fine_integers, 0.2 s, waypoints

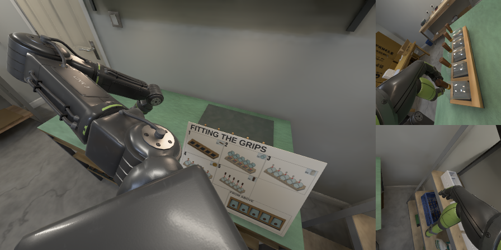R 506 -189 505, 0 0 -100, 100 0 0, 96, tips 15 -12 123, 21 106 124, 4 106 125, -13 107 122, -28 104 102. L -11 577 138, -18 -5 -98, 92 -36 -15, 12, tips 15 -32 124, 23 -62 125, 6 -56 125, -10 -43 56, -22 -42 51. Base. Head 66 46. Camera 54 76 615, 28 63 -72, 91 -41 0
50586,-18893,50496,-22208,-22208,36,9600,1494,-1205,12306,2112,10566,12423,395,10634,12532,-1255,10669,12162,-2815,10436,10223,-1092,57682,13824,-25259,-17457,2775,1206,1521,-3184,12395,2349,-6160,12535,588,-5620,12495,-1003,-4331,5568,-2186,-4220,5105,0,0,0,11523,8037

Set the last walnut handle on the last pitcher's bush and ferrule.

50545,-18947,50504,-22210,-22207,22,9600,1492,-1200,12307,2113,10562,12425,393,10631,12533,-1256,10666,12164,-2816,10434,10224,-1510,57529,13593,-25429,-17596,1572,29,1555,-4589,11983,2192,-5258,12218,582,-5124,12277,-995,-4292,5563,-2136,-4178,5148,7,3,1,11504,8034
